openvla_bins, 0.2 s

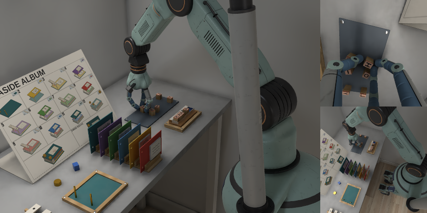R -77 -4 1524, 3 87 49, -64 -37 68, 24, tips 0 -36 147, 11 6 147, -10 6 147. Base. Camera 779, -2 -87 -49

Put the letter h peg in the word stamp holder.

128 128 128 128 128 128 37 128 131 128 127 128 128 130 127 128 128 128 128
